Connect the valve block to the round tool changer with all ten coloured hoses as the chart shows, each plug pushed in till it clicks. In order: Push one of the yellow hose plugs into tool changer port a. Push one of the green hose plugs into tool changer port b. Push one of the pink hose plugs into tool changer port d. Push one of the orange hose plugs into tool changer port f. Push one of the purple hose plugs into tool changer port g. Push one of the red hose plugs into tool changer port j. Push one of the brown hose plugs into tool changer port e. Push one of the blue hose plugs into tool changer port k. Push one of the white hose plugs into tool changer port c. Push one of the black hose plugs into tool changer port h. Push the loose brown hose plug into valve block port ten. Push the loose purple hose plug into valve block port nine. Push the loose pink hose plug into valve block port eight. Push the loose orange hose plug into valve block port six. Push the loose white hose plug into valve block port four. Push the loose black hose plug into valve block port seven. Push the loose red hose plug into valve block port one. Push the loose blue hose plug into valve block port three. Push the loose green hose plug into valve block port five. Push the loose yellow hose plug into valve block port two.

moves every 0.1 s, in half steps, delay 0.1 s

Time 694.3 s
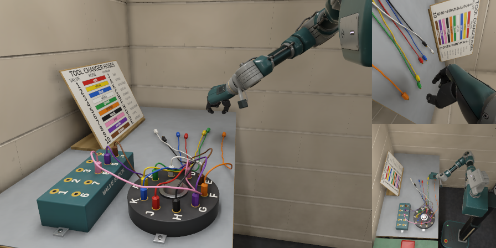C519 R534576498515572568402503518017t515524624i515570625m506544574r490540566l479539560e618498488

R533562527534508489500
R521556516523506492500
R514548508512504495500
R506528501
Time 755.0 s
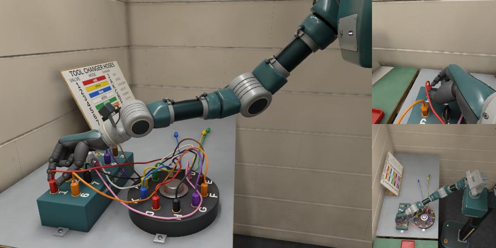C519 R428577376462577449409478535004t522534624i515562626m507545563r490544556l478542551e546541425

R540436565515496492500t494493501i500505500m500499507r500499505l501498506
R540442569526492487500m500500504r500499503
R541452575529492484500m500501504r500497504l500500503
R543460580531492485500t499500500i500499500m500500502r500498503l500500502
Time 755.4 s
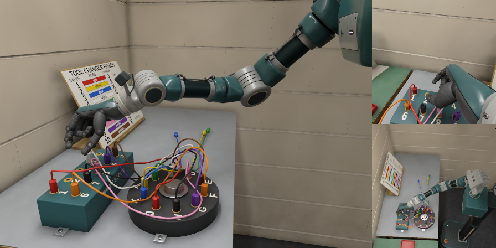C519 R436564391467583456407479531018t516524625i515570626m507544569r490542561l479540557e550537442

R544466583533492486500m500500502r500499503e508452573
R545472586531492485500m500500502e513452568
R544478587530494487500r500500502l500499501e518456562
R545484586530494487500m499500502r500501501
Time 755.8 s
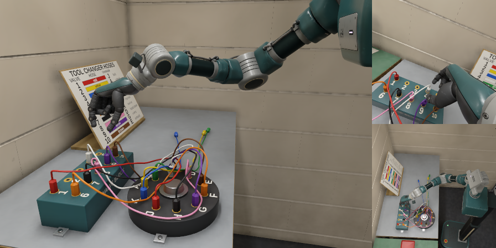C519 R447556413479595478404484521018t515524625i515570626m507544572r490540565l479540559e554526461

R545488586529494488500
R544494587529494488500
R545498588529494488500
R545502588528494490500m500500501
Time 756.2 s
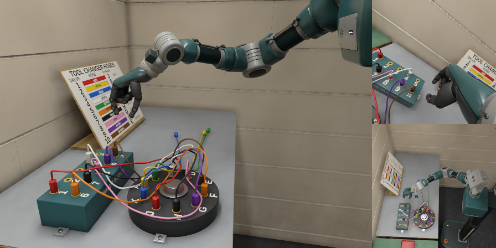C519 R456554431487599496402487515018t515524625i515570626m506544574r490540566l478539559e559521469

R545506586528494490500e540468540
R545508586528494490500
R544512587530494491500
R544518587532494492500
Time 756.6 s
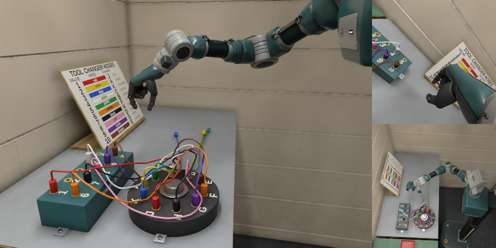C519 R467556454494598519401493508018t515524625i515570626m506544574r490540566l478539559e571513480

R545522586532494492500
R544526583532494492500
R543532580533494493500
R541538579533494493500
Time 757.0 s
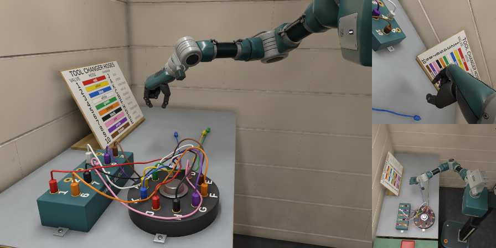C519 R475560472498592539400497503018t515524625i515570626m506544574r490540566l478539559e578511483

R540544577535494494500e533492511
R537548570537494495500
R532550558536492497500
R530556550534492496500
